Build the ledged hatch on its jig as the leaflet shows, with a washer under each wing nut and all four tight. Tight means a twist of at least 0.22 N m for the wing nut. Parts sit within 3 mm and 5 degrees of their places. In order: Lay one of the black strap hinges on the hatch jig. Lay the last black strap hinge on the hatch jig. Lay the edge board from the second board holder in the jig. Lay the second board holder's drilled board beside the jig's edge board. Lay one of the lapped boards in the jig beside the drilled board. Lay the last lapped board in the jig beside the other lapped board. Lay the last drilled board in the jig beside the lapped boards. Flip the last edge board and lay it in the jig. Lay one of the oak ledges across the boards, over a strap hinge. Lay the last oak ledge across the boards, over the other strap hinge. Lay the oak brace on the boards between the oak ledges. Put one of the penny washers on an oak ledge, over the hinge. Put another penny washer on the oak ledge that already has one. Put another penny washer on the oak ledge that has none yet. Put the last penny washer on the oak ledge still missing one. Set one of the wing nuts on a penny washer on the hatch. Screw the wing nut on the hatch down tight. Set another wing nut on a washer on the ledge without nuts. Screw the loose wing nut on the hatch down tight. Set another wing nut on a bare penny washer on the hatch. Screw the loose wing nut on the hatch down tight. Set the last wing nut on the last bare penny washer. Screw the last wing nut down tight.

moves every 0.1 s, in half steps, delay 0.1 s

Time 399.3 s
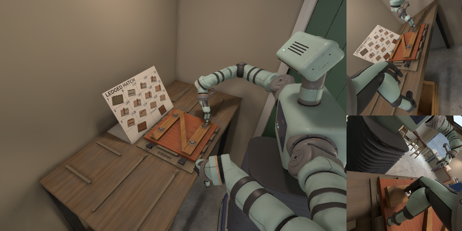C537 R550663454499600500513500401050t513495604i511577607m505537562e607611512 L530648348500600500538500408027t513488591i513433591m506463562e570585263

R463498473500484500500i502512495
R455498492500484500500i500512496e449502471
R458496513500486500500i499509498
R472496530500486502500
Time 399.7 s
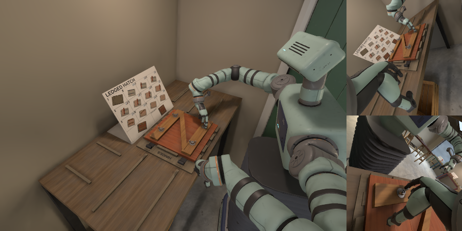C537 R543663448500600500526500403054t513495604i515587603m505537562e597613506 L529648348500600500538500408027t513488591i513433591m506463562e570585263

R491498539500486502500i498499501
R511498536502486500500i498495502
R529498526502484500500i500492504
R537498507500484500500i502491504
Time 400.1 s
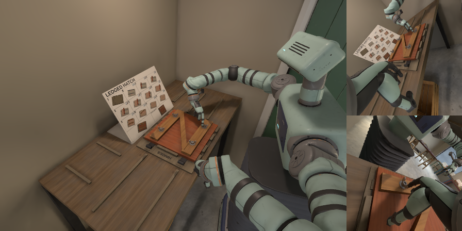C537 R540663455500600500536500407057t513495604i510592601m505537562e595612505 L529648348500600500538500408027t513488591i513433591m506463562e570585263

R542502487500482500500i505493503
R531500468502482500500
R510498457502482500500i504502500
R484498457500484500500i503505500
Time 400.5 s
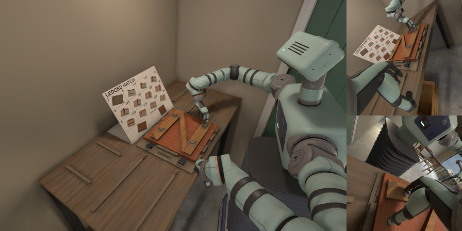C537 R546663454499600500545500411050t513495604i512579606m505537562e596612506 L529648348500600500538500408027t513488591i513433591m506463562e570585263

R464498467500484500500i501506499
R457498486500484500500i500506499
R459498507500486500500i499504499
R471498524500486500500i498503499
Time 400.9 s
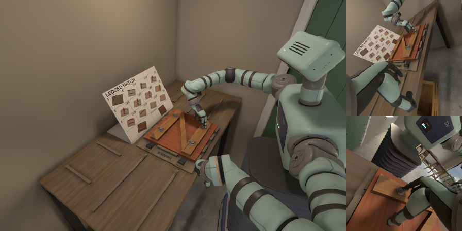C537 R540663447500600500558500419053t513495604i517583606m505537562e587614499 L530648348500600500538500408027t513488591i513433591m506463562e570585263

R485498534502486500500i497499500
R504498531502488502500i497495501
R519500523500488502500i498493502
R522500513500490500500i501494501
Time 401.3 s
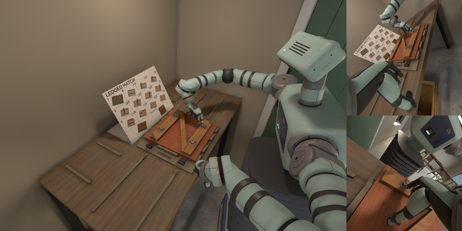C537 R536663452500600500566500425055t513495604i511588604m505537562e584613497 L529648347500600500538500408027t513488591i513433591m506463562e570585263

R520500505502492500500i504496501
R510502503i504498501
R496500501i503500501
R490496499i504501501
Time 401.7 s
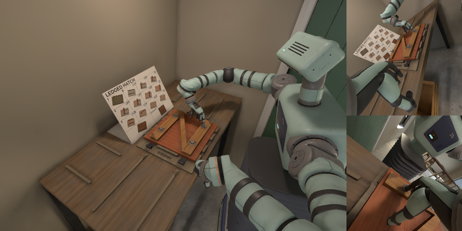C537 R538663453500600500569500428051t513495604i510581605m505537562e585612498 L529648348500600500538500408027t513488591i513433591m506463562e570585263

R489490494t500503500i502498499
R493476495t500507496i500492490
R503464494t500511490i499490487
R518472484t500512487i500491487
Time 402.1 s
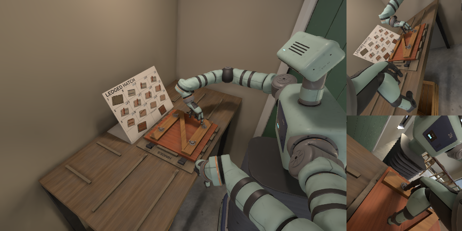C537 R536661452500600500570500429046t513498604i513577604m505537562e583611496 L529648348500600500538500408027t513488591i513433591m506463562e570585263

R534488472t500509489i500498494
R539500467t499503494i500497497
R539504467t500501499i500500499
R534504470t500501501i500495499m500500499
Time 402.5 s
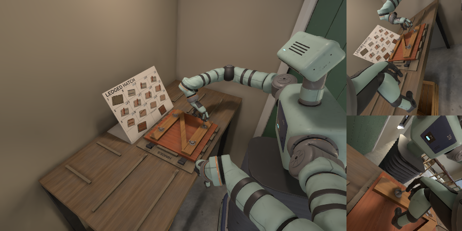C537 R541658447499600500570501429030t513510591i513569592m505537562e585610498 L530648348500600500538500408027t513488591i513433591m506463562e570585263

R527504477t500501500i500499500m500500501
R516500488t500501499
Rm500500501
R502498500
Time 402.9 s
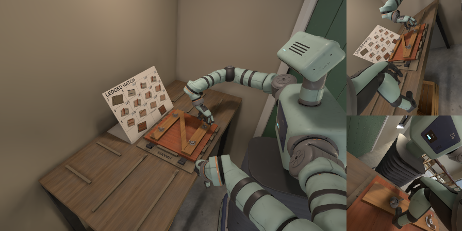C537 R547659442499600501570501429028t513511591i513567591m505536562e587611499 L530648348500600500538500408027t513488591i513433591m506463562e570585263

hold
R502498500500498500500t500502500i500499500
R502500502500492500500i500498500m500500499
R504506503500488500500
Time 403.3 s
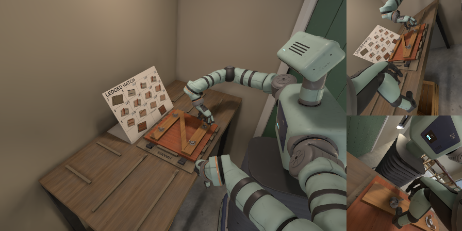C537 R547659441500600500571500429028t513511591i513567591m505537563e586612499 L529648348500600500538500408027t513488591i513433591m506463562e570585263

R504516503500492500500t501504500i501495500
R502526502500496500500t501504500i501495500
R502528502i501495500m500500501
R504524501t500502500i500496500
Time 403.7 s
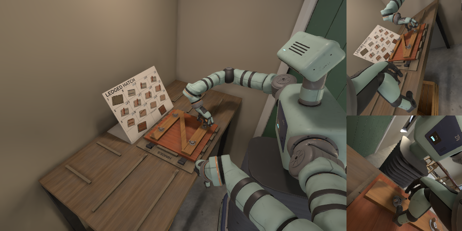C537 R547663442500600500575500434022t514515591i514563591m505537562e586614498 L529648348500600500538500408027t513488591i513433591m506463562e570585263

R504512501t500502500
Rt500502500
R502504500500500500500t501504500i501495500
hold
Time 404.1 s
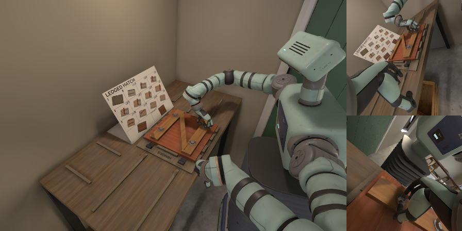C537 R547666442500600500575500434017t514518591i514559591m506536561e586616497 L530648348500600500538500408027t513488591i513433591m506463562e570585263

Rt501504500i501495500
Rt500503500i500495500
Rt500503500i500495500
Rt500503500i500495500
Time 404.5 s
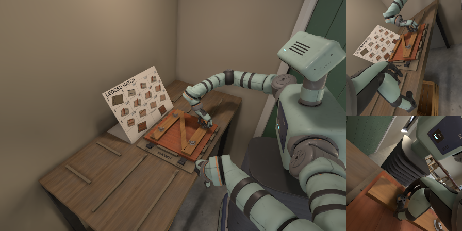C537 R547666442500600499575500434011t515521591i515554591m506536561e586616497 L530648348500600500538500408027t513488591i513433591m506463562e570586263

Rt500503500i500501500
R502502502t500504500i500501500
hold
Rt500505497i501492496m499500500
Rt501511493i503485492m500500498
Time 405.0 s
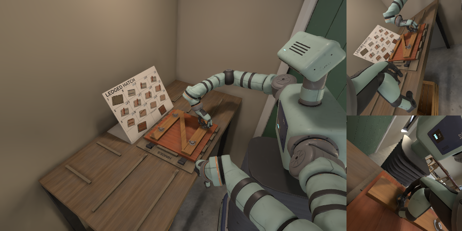C537 R547666442500600499575500434006t515526591i515552592m506536561e586616497 L530648348500600500538500408027t513488591i513433591m506463562e570586263

Rt502517490i504481488m500500497
R502502502500516500500i504483489
R502502502500542500500i504482489m500500497e523500521
R502502502500560500500
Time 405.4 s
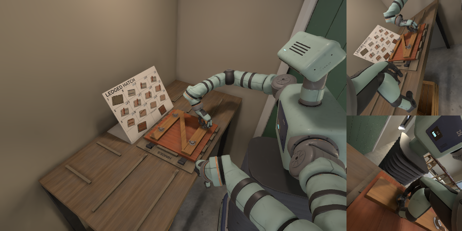C537 R547666442500600499569500427005t514526590i515550591m505537559e587616498 L530648348500600500538500408027t513488591i513433591m506463562e570585263

R500502502500566500500t503518490m500500497
R500502502500568500500
R502502502500568500500
R502502502500568500500t506519489m500500498
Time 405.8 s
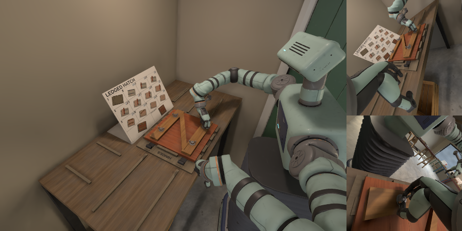C537 R547666442500600500526500403004t511526590i516549591m505537556e596616505 L530648348500600500538500408027t513488591i513433591m506463562e570585263

R501500504500568500500
R501500504498568500500
R501502504498568500500t509519489m500501498
R501502504500568500500
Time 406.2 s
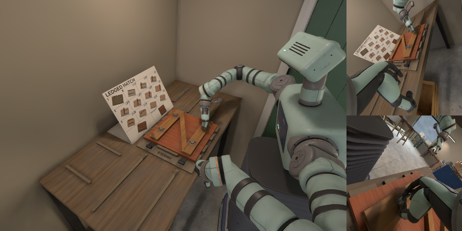C537 R547666441500600500475500403004t508527590i516549591m505537554e605614511 L530648348500600500538500408027t513488591i513433591m506463562e570585263

R499500504500568500500
R501500504500568500500
R501502504500568500500t513519489i503483490
R501502504500568500500
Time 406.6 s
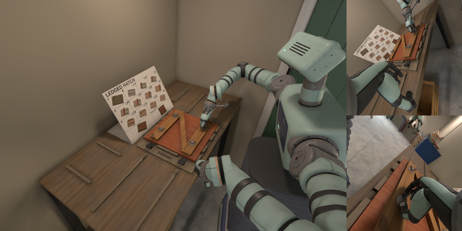C537 R547666441500600500431500427004t506527590i516548591m505538552e610611513 L530648347500600500538500408027t513488591i513433591m506463562e570586263

R503502504500570500500t515520488
R503502504498554500500
R503502504498528502500
hold
